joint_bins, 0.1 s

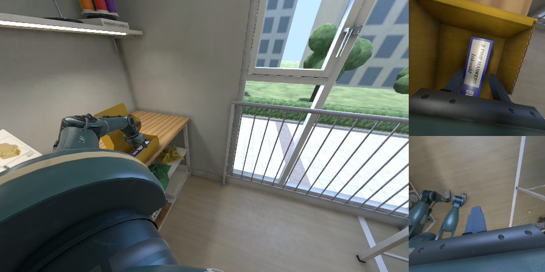R joints 81 69 -78 125 90 -96 30, 361 -280 959, -1 0 -100, 42 -91 0, 0. L joints 43 84 -75 40 118 -56 -25, 296 778 812, 19 9 -98, 46 -89 1, 57. Torso joints 382. Base. Head 44 33. Camera 93 61 1330, 60 58 -55, 69 -72 0

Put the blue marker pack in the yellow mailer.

128 128 128 128 128 128 128 0 128 128 128 128 128 128 128 131 128 128 128 128 128 128
